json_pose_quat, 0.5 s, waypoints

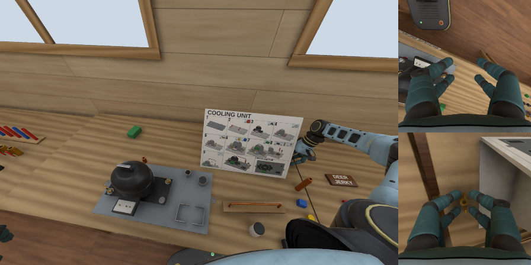R 364 -584 22, 0 23 -97, 48 85 21, 13, tips 18 -14 131, 19 15 131, -19 16 131, -19 -16 131. L 268 407 252, 0 0 -100, 0 100 0, 40, tips 18 28 131, 19 -28 131, -19 -28 131, -19 28 131. Base. Camera 129 -24 624, 67 -20 -72, -28 -96 0
{"right": {"position": [0.364, -0.584, 0.022], "rotation": [0.029, -0.244, -0.963, -0.114], "gripper": 0.013, "thumb": [0.018, -0.014, 0.131], "index": [0.019, 0.015, 0.131], "middle": [-0.019, 0.016, 0.131], "ring": [-0.019, -0.016, 0.131]}, "left": {"position": [0.268, 0.407, 0.252], "rotation": [0.001, 0.002, -1.000, 0.001], "gripper": 0.040, "thumb": [0.018, 0.028, 0.131], "index": [0.019, -0.028, 0.131], "middle": [-0.019, -0.028, 0.131], "ring": [-0.019, 0.028, 0.131]}, "base": [0.000, 0.000, 0.000]}

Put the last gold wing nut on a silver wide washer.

{"right": {"position": [0.364, -0.584, 0.020], "rotation": [0.028, -0.244, -0.963, -0.114], "gripper": 0.000, "thumb": [0.018, -0.005, 0.131], "index": [0.019, 0.008, 0.131], "middle": [-0.019, 0.007, 0.131], "ring": [-0.019, -0.005, 0.131]}, "left": {"position": [0.268, 0.407, 0.251], "rotation": [0.001, 0.002, -1.000, 0.002]}}
